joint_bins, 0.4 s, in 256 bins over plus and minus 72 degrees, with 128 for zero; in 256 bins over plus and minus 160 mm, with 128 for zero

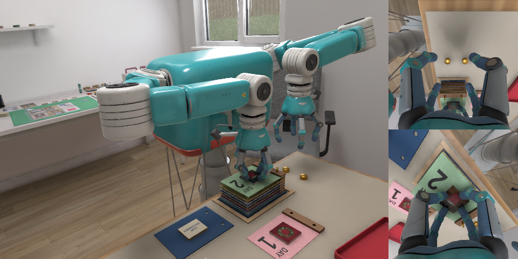R joints 85 58 -72 128 95 -87 -3, 349 -170 939, 0 0 -100, -1 100 0, 34, tips 0 -23 122, 25 0 122, 0 24 122, -25 0 122. L joints 104 32 -80 109 -77 82 142, 348 16 974, 1 0 -100, 71 71 1, 79, tips 0 46 124, 46 0 123, 0 -46 123, -47 0 124. Torso joints 401. Base. Camera 780 -653 1308, -76 55 -36, 61 79 -8

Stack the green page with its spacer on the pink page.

130 129 130 128 132 126 127 39 128 126 128 131 128 129 128 130 128 125 128 129 128 128 128 128 128 128 128 161 128 128 128 128 128 128 128 128 128 128 128 128 128 128 128 128
